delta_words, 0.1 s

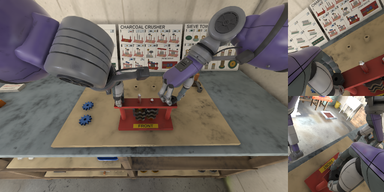R 101 257 242, 1 100 -1, -94 1 -34, 23, tips 16 28 124, 24 64 125, 6 68 125, -10 41 60. L -84 257 241, 0 100 0, 18 0 -98, 26, tips 15 -26 124, 24 -67 126, 6 -67 125, -10 -40 59. Base. Head 0 45. Camera 407, 0 71 71, 100 0 0

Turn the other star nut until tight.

R right 1 down 1 away 2 cw 27 open 1t499499500i500501500m500499499r500500502 L away 1 cw 27 close 15t501493499i500504499m500503499r500499498 B500500500
